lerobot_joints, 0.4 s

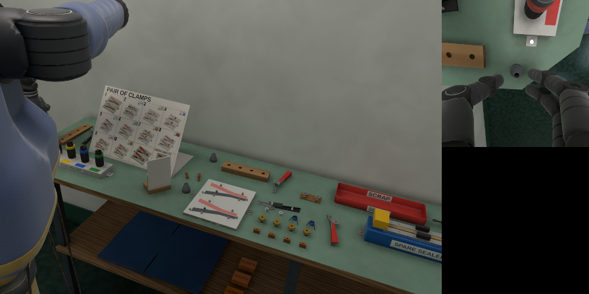R joints 88 9 -115 84 -65 0 16, 776 67 75, 0 0 -100, -86 52 0, 39, tips 0 -32 177, 15 30 178, -15 29 178. Torso joints 844. Base. Camera -735 -442 863, 85 -16 -49, -16 -99 6
{"j1.pos": 88.1, "j2.pos": 9.4, "j3.pos": -114.5, "j4.pos": 83.6, "j5.pos": -65.2, "j6.pos": 0.5, "j7.pos": 15.8, "grip.pos": 26, "thumb_x.pos": 0.0, "thumb_y.pos": -31.6, "thumb_z.pos": 176.7, "index_x.pos": 15.2, "index_y.pos": 30.4, "index_z.pos": 178.0, "middle_x.pos": -15.2, "middle_y.pos": 29.3, "middle_z.pos": 177.7, "t1.pos": 844.3, "forward.pos": 0.0, "left.pos": 0.0, "turn_left.pos": 0.0}

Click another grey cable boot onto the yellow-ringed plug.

{"j1.pos": 85.1, "j2.pos": 8.4, "j3.pos": -115.6, "j4.pos": 80.5, "j5.pos": -63.3, "j6.pos": -1.0, "j7.pos": 14.0, "grip.pos": 25, "thumb_x.pos": 0.0, "thumb_y.pos": -31.1, "thumb_z.pos": 176.1, "index_x.pos": 15.2, "index_y.pos": 30.9, "index_z.pos": 177.9, "middle_x.pos": -15.2, "middle_y.pos": 28.8, "middle_z.pos": 177.7, "t1.pos": 844.4, "forward.pos": 0.0, "left.pos": 0.0, "turn_left.pos": 0.0}
